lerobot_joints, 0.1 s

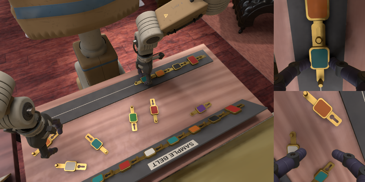R joints 100 28 -126 99 -58 3 8, 386 -251 87, 0 -1 -100, -88 48 0, 43, tips 0 -30 146, 0 29 147. L joints 79 13 -116 114 -68 -22 10, 251 151 21, 0 1 -100, 100 0 0, 27, tips 0 23 145, 0 -21 145. Torso joints 540. Base. Camera 624 -76 644, -45 23 -86, 44 90 1
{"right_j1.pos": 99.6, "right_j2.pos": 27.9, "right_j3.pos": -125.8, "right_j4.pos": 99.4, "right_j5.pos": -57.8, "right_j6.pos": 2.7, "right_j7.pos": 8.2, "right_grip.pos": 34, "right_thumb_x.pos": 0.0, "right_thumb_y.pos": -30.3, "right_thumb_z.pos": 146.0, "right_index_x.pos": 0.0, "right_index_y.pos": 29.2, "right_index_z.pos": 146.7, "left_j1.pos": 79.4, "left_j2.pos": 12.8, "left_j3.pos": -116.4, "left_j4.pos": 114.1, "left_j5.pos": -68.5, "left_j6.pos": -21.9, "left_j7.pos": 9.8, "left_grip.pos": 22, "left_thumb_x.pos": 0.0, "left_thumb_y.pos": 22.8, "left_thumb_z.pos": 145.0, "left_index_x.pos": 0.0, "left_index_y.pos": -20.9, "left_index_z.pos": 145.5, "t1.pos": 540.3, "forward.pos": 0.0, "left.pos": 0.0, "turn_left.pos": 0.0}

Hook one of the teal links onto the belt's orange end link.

{"right_j1.pos": 99.6, "right_j2.pos": 27.9, "right_j3.pos": -125.8, "right_j4.pos": 99.4, "right_j5.pos": -57.8, "right_j6.pos": 2.7, "right_j7.pos": 8.2, "right_grip.pos": 34, "right_thumb_x.pos": 0.0, "right_thumb_y.pos": -30.5, "right_thumb_z.pos": 146.1, "right_index_x.pos": 0.0, "right_index_y.pos": 29.6, "right_index_z.pos": 146.7, "left_j1.pos": 79.3, "left_j2.pos": 12.4, "left_j3.pos": -116.0, "left_j4.pos": 113.9, "left_j5.pos": -68.0, "left_j6.pos": -22.0, "left_j7.pos": 9.8, "left_grip.pos": 11, "left_thumb_x.pos": 0.0, "left_thumb_y.pos": 23.8, "left_thumb_z.pos": 145.0, "left_index_x.pos": 0.0, "left_index_y.pos": -22.0, "left_index_z.pos": 145.5, "t1.pos": 540.3, "forward.pos": 0.0, "left.pos": 0.0, "turn_left.pos": 0.0}
